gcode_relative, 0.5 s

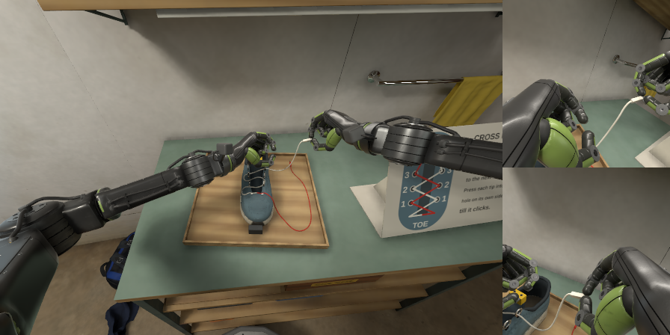R 549 -146 232, 32 48 -82, 89 13 43, 0, tips 17 37 106, 19 53 108, 7 45 63, -10 43 56, -22 42 51. L 544 -59 185, 7 -89 -44, -95 8 -32, 3, tips 18 -34 106, 18 -60 108, 6 -43 74, -10 -40 66, -21 -39 59. Base. Camera 105 1 573, 71 1 -71, 2 -100 0

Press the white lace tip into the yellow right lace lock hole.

T1 G91 G1 X-0.5 Y36.2 Z-28.5 A20.3 B3.8 C1.3 S0.0
T2 G91 G1 X-0.4 Y0.0 Z0.3 A0.0 B0.0 C0.0 S2.6
